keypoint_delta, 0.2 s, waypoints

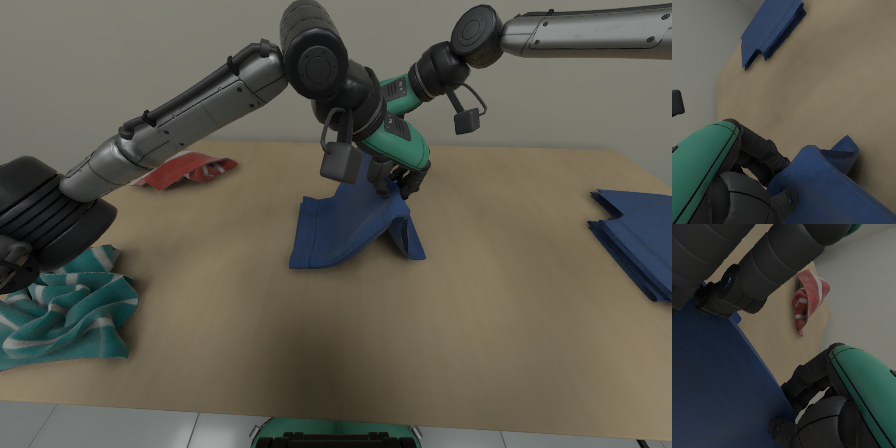R 74 239 438, -3 88 47, -100 -1 -5, 3, tips 15 42 123, 19 61 126, 4 59 125, -12 54 122, -28 54 110. L 82 237 274, -2 97 26, -100 0 -6, 0, tips 16 -45 121, 22 -62 126, 3 -59 126, -13 -55 123, -28 -55 109. Base. Head 0 35. Camera 1196, 0 75 66, 100 0 0

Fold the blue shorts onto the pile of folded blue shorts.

R500489500496499500505499501t504529485i500478491m500489495r500499500l500501500 L499489499500501501500501501t504474486i498522491m502511495r500502499 B500500500 E498500
